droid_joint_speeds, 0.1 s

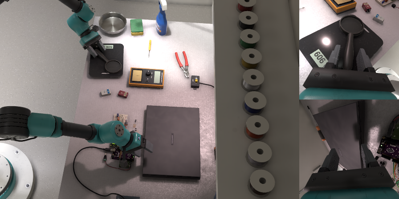R joints -2 69 67 -92 17 -9, 934 -162 72, 68 -2 -74, -74 2 -68, 60. L joints 29 51 81 67 45 48, 685 407 40, 61 -62 -49, -72 -70 0, 44. Camera 948 -1023 1694, 0 57 -82, 100 3 2

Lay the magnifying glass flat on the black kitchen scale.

[0.00, 0.00, 0.00, 0.00, 0.00, 0.00, 0.36, 0.00, 0.00, 0.00, 0.00, 0.00, 0.00, 0.53]
